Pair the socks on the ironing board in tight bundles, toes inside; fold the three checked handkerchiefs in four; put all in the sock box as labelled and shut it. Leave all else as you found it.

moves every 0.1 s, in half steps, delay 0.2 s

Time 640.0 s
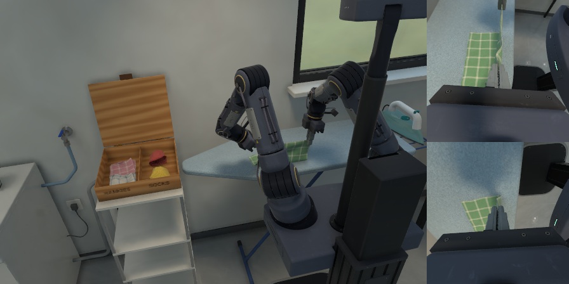C532 R593695540490599498521500402002e597593476 L542692529575564516521501402002e522590480

hold
hold
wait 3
R498500498496500500500 L500498494492492505500
R496500496492500499500 L499498490485486509500
R496500496492500497500 L499498490481482514500
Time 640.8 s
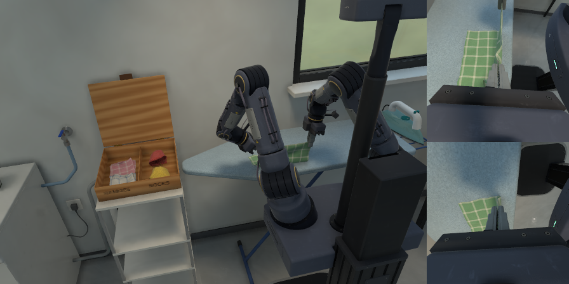C532 R593696539490599497521499402002e596593476 L542693528574566516523499403002e522590480

R496498498492498499500 L499500492481482514500
R496500498490498499500 L499500492481482514500
R496500498490500499500 L500500494481482514500
R496500496490500497500 L500500494481482514500
R496500496490498499500 L500500494483482513500
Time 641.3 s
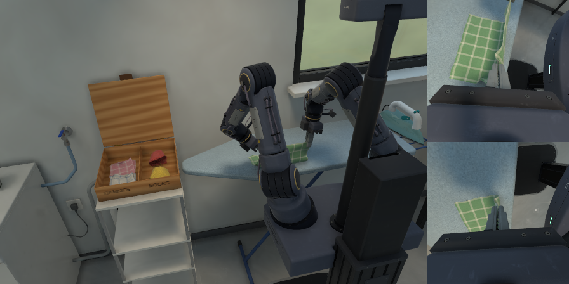C532 R592696539492599488521490403002e594595480 L542693527563577515539486409002e527586474

R496500496490498499500 L500500496483482513500
R496500498490500499500 L500500496481482514500
R496500498490500499500 L500500496481482514500e538496501
R498502498490498499500 L500500498481482514500
R500502498490498497500 L500502498481482514500
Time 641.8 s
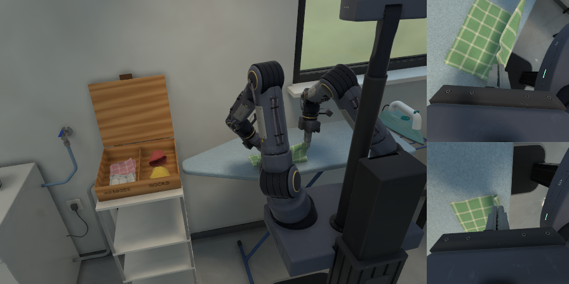C532 R590696539494598479522481404002e592598484 L541693526551586511555477420002e534585472

R498502498490500497500 L500502498481482514500
R496504502490500497500 L498504502481480514500
R497506508488498499500 L499508508481480516500
R497512514486498499500 L497514518481482516500
R496516520486500497500 L496518524481482514500
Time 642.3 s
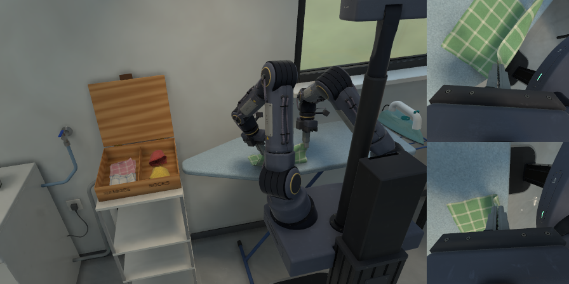C532 R589697539497596471522472407002e591600488 L541694526540592504570473434002e542585474

R492518527488500497500 L494520531481480514500
R492518529488498497500 L495520533483480513500
R494520527488498497500 L494520531483482513500
R494520527488500497500 L492522531481482514500
R492518527490500499500 L492522531483484511500
